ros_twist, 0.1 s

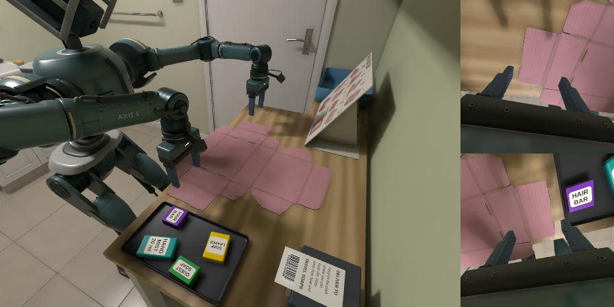R 411 -171 93, 2 4 -100, -29 -96 -4, 80. L 543 259 93, -2 -5 -100, -28 -96 5, 80. Base. Camera 643 -589 509, -20 77 -61, 97 23 -2

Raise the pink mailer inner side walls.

right_twist: {linear: {x: 0.003, y: 0.005, z: -0.125}, angular: {x: 0.00, y: 0.00, z: 0.00}}
right_gripper: {position: 0.080}
left_twist: {linear: {x: 0.000, y: 0.000, z: -0.125}, angular: {x: 0.00, y: 0.00, z: 0.00}}
left_gripper: {position: 0.080}
cmd_vel: {linear: {x: 0.000, y: 0.000}, angular: {z: 0.00}}
